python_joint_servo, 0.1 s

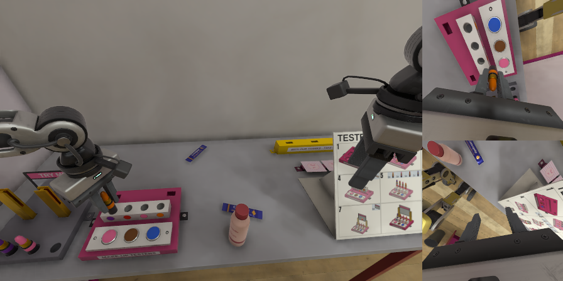R joints 89 77 -66 126 -76 108 -1, 320 -310 253, 0 0 -100, 79 -62 0, 56. L joints 106 51 -113 116 -86 76 120, 394 203 128, 0 0 -100, -84 54 0, 19. Torso joints 406. Base. Camera 126 -10 493, 79 -9 -60, -12 -99 0
right.servo_j([1.553, 1.349, -1.156, 2.199, -1.334, 1.893, -0.017])
right.gripper.move(0.056)
left.servo_j([1.842, 0.887, -1.975, 2.023, -1.502, 1.328, 2.096])
left.gripper.move(0.019)
torso.move(0.406)
base.move(0.000, 0.000, 0.000)

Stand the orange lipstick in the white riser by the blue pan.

right.servo_j([1.552, 1.350, -1.157, 2.200, -1.334, 1.890, -0.018])
left.servo_j([1.831, 0.707, -1.948, 1.941, -1.459, 1.308, 2.186])
left.gripper.move(0.017)
